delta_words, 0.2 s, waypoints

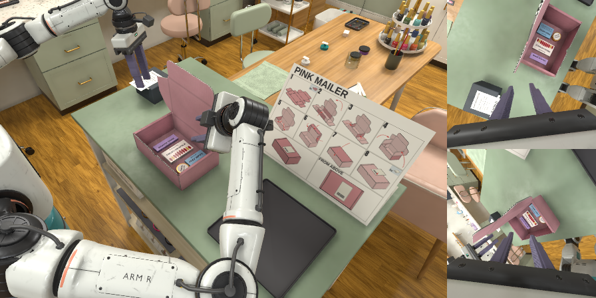R -66 561 588, -44 69 58, -20 56 -81, 45. L -268 594 860, 11 99 -9, -21 -7 -97, 43. Base. Camera 776, 0 74 68, 100 0 0

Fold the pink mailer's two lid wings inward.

R right 65 up 55 away 35 tipaway 1 cw 12 tipleft 56 L right 40 up 26 away 4 cw 31 tipright 6 close 1 B500500500
